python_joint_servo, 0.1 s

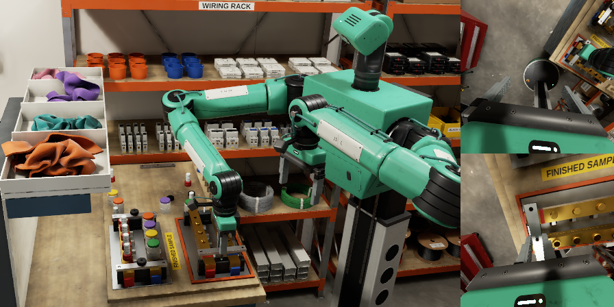R joints 83 29 -105 113 -104 76 107, 472 -72 112, 0 0 -100, -35 -94 0, 21. L joints 106 43 -83 129 111 -97 88, 400 142 395, 0 0 -100, 0 -100 0, 110. Torso joints 770. Base. Camera 1224 999 1039, -52 -74 -43, -83 55 6
right.servo_j([1.441, 0.506, -1.832, 1.969, -1.812, 1.322, 1.866])
right.gripper.move(0.021)
left.servo_j([1.848, 0.748, -1.441, 2.252, 1.930, -1.684, 1.538])
left.gripper.move(0.110)
torso.move(0.770)
base.move(0.000, 0.000, 0.000)

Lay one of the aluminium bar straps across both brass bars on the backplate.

right.servo_j([1.427, 0.500, -1.839, 1.958, -1.826, 1.316, 1.866])
right.gripper.move(0.000)
